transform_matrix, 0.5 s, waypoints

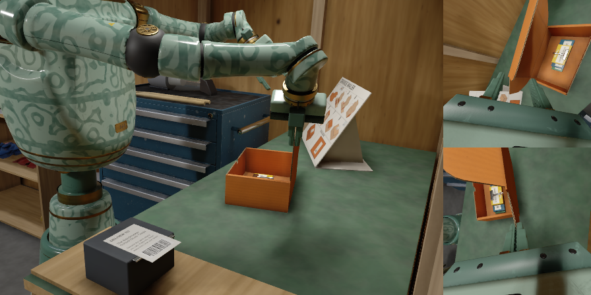R 613 -34 210, -6 47 -88, 100 9 -2, 2. L 515 243 308, 67 -22 -71, -74 -10 -66, 53. Base. Camera 701 -908 450, -27 92 -29, 96 29 3
right matrix: -0.075 0.995 -0.059 0.613 0.878 0.094 0.469 -0.034 0.472 -0.016 -0.881 0.210; gripper: 0.002
left matrix: -0.080 -0.742 0.665 0.515 -0.970 -0.095 -0.222 0.243 0.229 -0.663 -0.712 0.308; gripper: 0.053
base: 0.000 0.000 0.000

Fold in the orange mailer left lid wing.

right matrix: -0.076 0.995 -0.060 0.613 0.880 0.096 0.465 -0.034 0.468 -0.017 -0.883 0.211; gripper: 0.000
left matrix: 0.051 -0.983 0.176 0.549 -0.895 -0.123 -0.430 0.340 0.444 -0.136 -0.886 0.287; gripper: 0.049
